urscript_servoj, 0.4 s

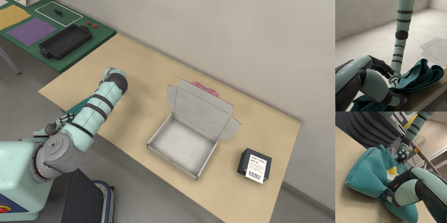R joints 95 49 -122 67 -34 81 31, 495 -200 818, -8 13 -99, -54 83 16, 0, tips 16 37 102, 18 50 106, 3 44 103. L joints 19 14 -46 84 -22 45 18, 393 -98 825, 38 -90 -20, -8 19 -98, 49, tips 13 -8 105, 18 -69 105, 3 -69 105. Torso joints 217. Base. Camera -159 -513 1745, 55 -7 -84, -5 -100 5
servoj([1.6586, 0.8618, -2.1254, 1.1679, -0.5898, 1.4159, 0.5331]) # right
rq_move(255) # right
set_thumb([0.016, 0.037, 0.102]) # right
set_index([0.018, 0.050, 0.106]) # right
set_middle([0.003, 0.044, 0.103]) # right
servoj([0.3332, 0.2461, -0.8053, 1.4732, -0.3880, 0.7830, 0.3196]) # left
rq_move(100) # left
set_thumb([0.013, -0.008, 0.105]) # left
set_index([0.018, -0.069, 0.105]) # left
set_middle([0.003, -0.069, 0.105]) # left
set_torso([0.217])
set_base([0.000, 0.000, 0.0000])

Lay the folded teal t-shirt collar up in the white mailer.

servoj([1.6578, 0.8613, -2.1253, 1.1672, -0.5896, 1.4156, 0.5327]) # right
set_thumb([0.017, 0.063, 0.087]) # right
set_index([0.016, 0.027, 0.094]) # right
set_middle([0.004, 0.038, 0.100]) # right
servoj([0.3330, 0.2444, -0.8053, 1.4585, -0.3907, 0.7983, 0.3115]) # left
rq_move(146) # left
set_thumb([0.013, -0.016, 0.105]) # left
set_index([0.018, -0.061, 0.105]) # left
set_middle([0.003, -0.061, 0.105]) # left
set_base([0.000, 0.000, 0.0001])
